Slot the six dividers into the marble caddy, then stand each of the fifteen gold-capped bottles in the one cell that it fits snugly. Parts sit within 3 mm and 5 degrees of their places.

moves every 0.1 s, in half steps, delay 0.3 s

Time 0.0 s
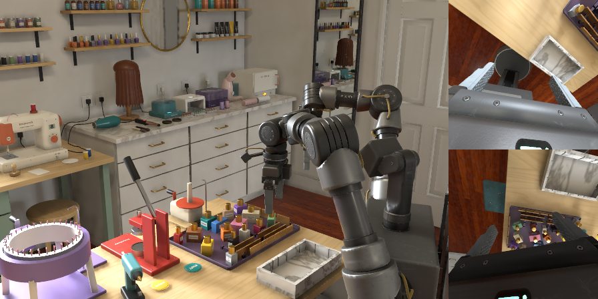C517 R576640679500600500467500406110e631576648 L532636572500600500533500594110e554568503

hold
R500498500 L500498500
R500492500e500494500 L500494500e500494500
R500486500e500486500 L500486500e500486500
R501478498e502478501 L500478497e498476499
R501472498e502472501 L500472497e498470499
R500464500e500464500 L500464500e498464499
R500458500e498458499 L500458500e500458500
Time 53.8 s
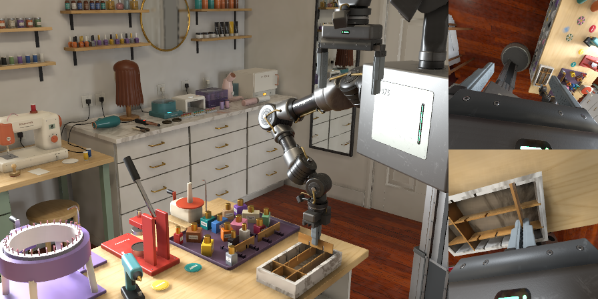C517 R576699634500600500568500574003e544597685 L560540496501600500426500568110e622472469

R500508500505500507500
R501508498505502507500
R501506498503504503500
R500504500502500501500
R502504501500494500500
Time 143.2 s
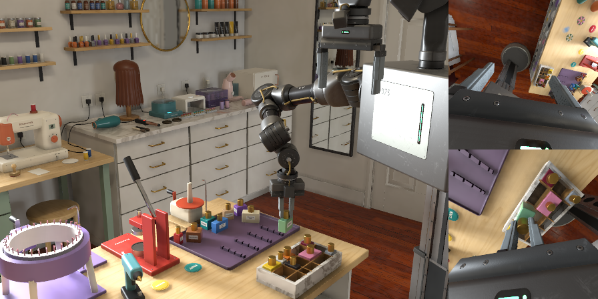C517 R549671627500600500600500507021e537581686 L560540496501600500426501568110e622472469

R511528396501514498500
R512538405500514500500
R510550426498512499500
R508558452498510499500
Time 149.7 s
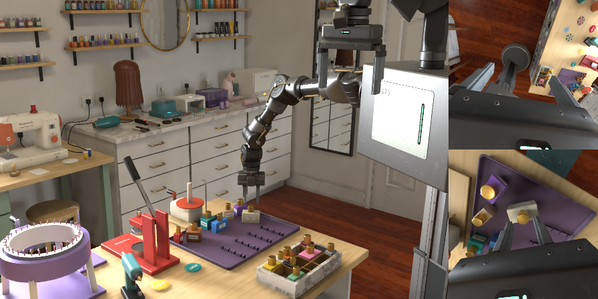C517 R524696721500600500600500490040e555574702 L561540496500600500426500568110e622472469

R500538500
R500526500
R500512500
hold
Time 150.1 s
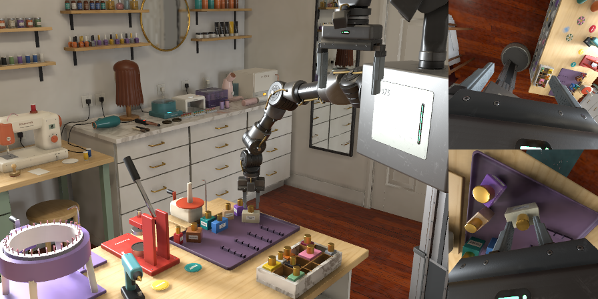C517 R524703721500600500600500490040e553579699 L560540496501600500426500568110e622472469

hold
R500500500502500501460
hold
R500500500500500500500
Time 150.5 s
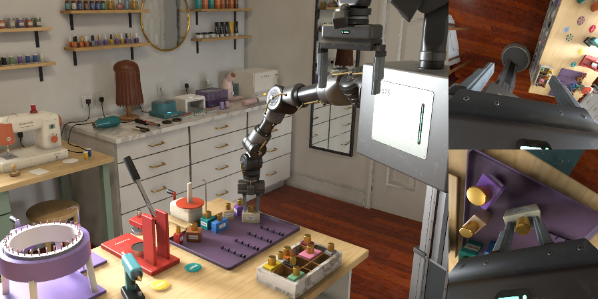C517 R524705721500600500600500490040e552583698 L561540496501600500426500568110e622472469

hold
hold
hold
R502494501
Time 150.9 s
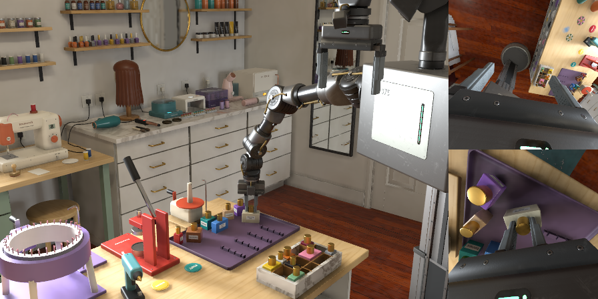C517 R524706721500600500600500490025e552582698 L560540496501600500426500568110e622472469

R500474500
R500450497
R500424490500494500500
R500408477500488500500
R501406454498482499500
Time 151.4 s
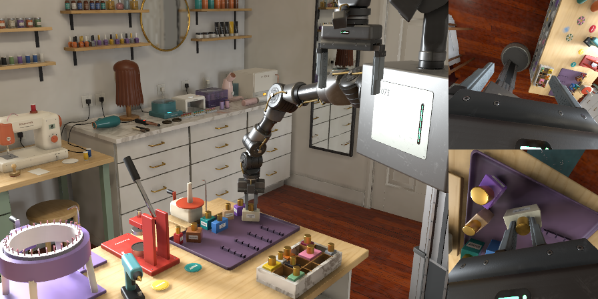C517 R524702722500600500600500490025e553581699 L560540496501600500426501568110e622472469

R501416432498476499500
R506434410498472499500
R511448396500472500500
R518462391500472500500
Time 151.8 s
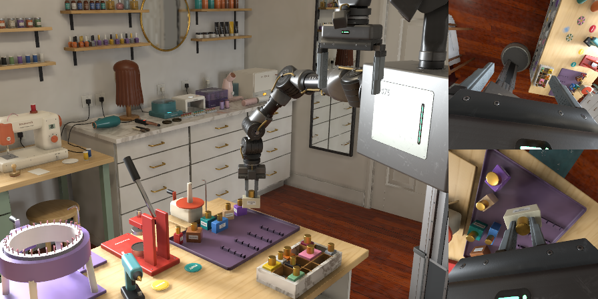C517 R524685715500600500600500500025e561567706 L561540496501600500426501568110e622472469

R525470386498470499500
R533478388498472499500
R539482388498472499500
R543486389498472499500
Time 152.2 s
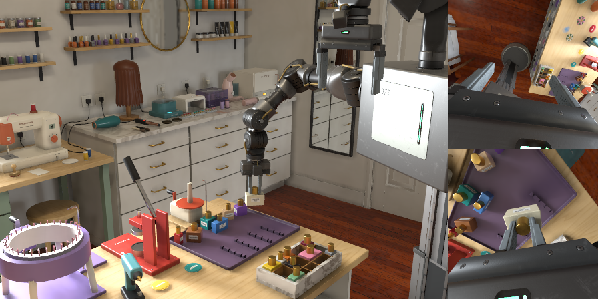C517 R527675694500600501598500520025e568562709 L560540496501600500426501568110e622472469

R546492391500472500500
R552496393500472500500
R557500397498472499500
R564506398498472499500e435528463
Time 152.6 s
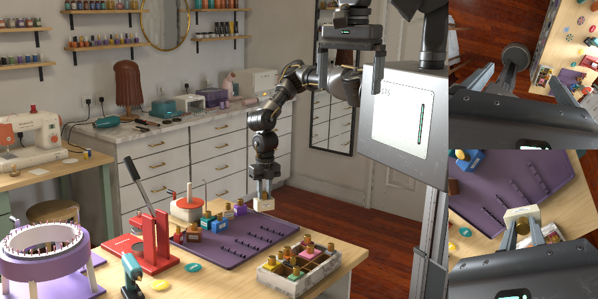C517 R535671672500600501592500539025e566562708 L560540496501600500426501568110e622472469

R568512403498472499500
R569524411500470500500
R567538423500470500500
R556554443498474499500
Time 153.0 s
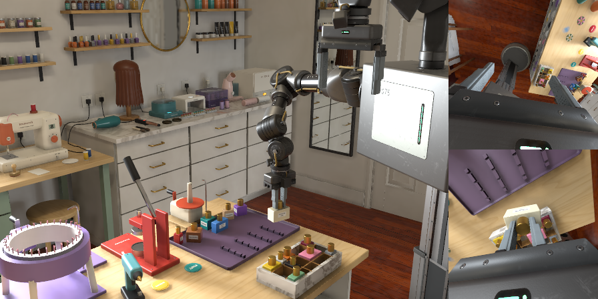C517 R547672651500600500582500557025e556567703 L561540496501600500426501568110e622472469

R540562463498478499500
R524560483500486500500
R511548493500492500500
R503528500
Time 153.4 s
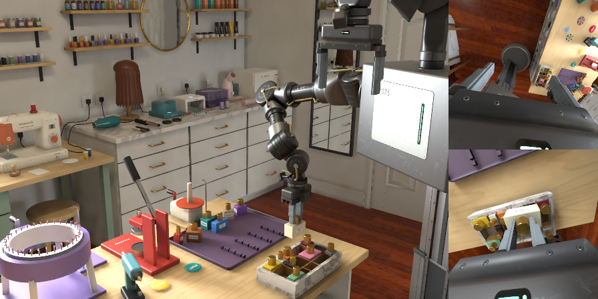C517 R559681636500600500570500572025e541579691 L560540496501600500426500568110e622472469

hold
hold
hold
hold
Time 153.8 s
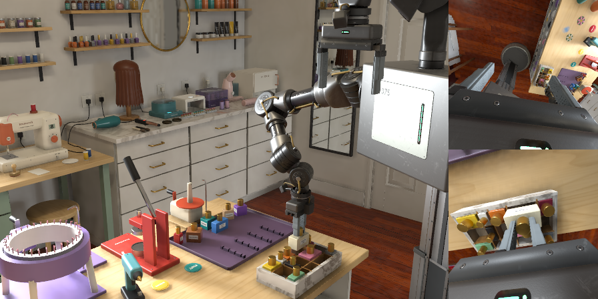C517 R561690635500600500566500575025e540587687 L560540496501600500426500568110e622472469

R500508500
R501516498e495508491
R501526498
R500530500
R500536500
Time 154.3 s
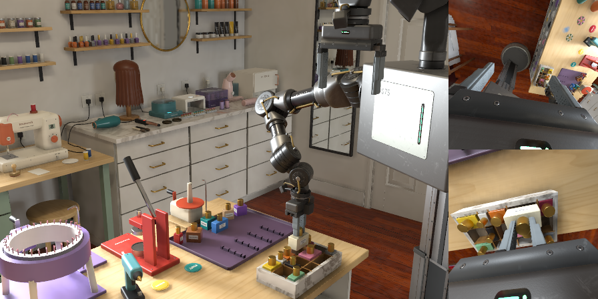C517 R561690635500600500566500575025e541587687 L560540496501600500426500568110e622472469

R500538500
R502534501
R500524500
R501512498
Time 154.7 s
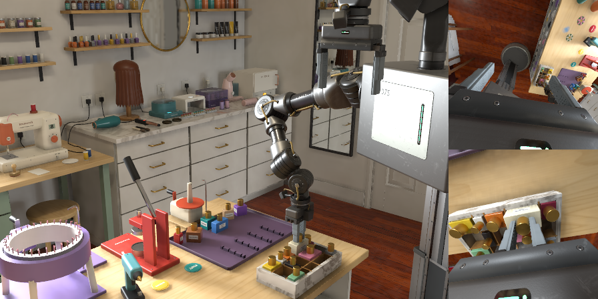C517 R561696635500600500566500575025e540591685 L560540496501600500426500568110e622472469

R501504498
hold
hold
R500500500500500500510
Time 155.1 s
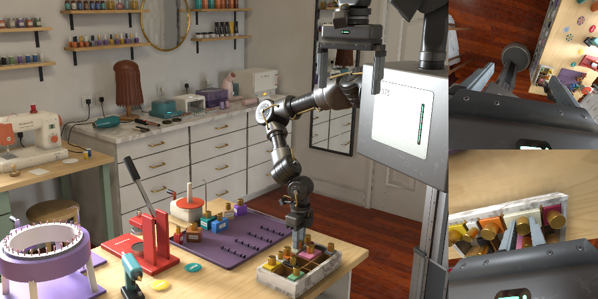C517 R561702635500600500566500575025e541594684 L560540496501600500426500568110e622472469

R500500500500500500508
hold
R500498500
R500496500
R500478500
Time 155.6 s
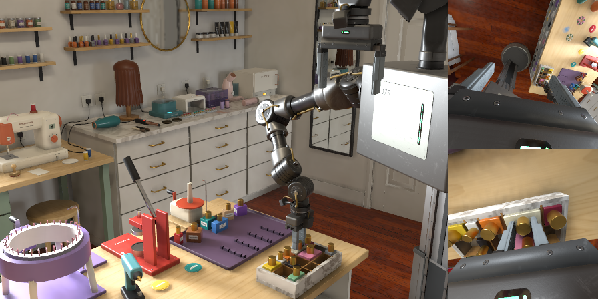C517 R561702635500600500566500575035e541594684 L560540496501600500426500568110e622472469

R500456500
R500438500
R497432503502502501500
R488440511503508503500
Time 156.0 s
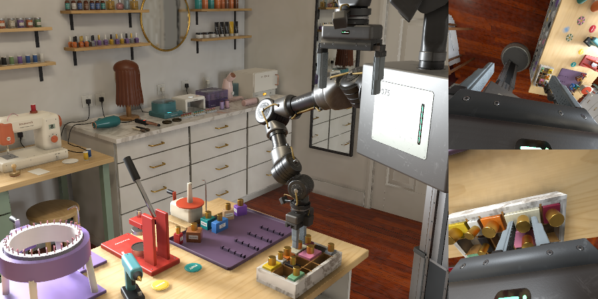C517 R561699635500600500566500575033e541593685 L560540496501600500426500568110e622472469

R473454524505514504500
R452470544505520504500e513452526
R434482560506524505503
R424496572506526505500
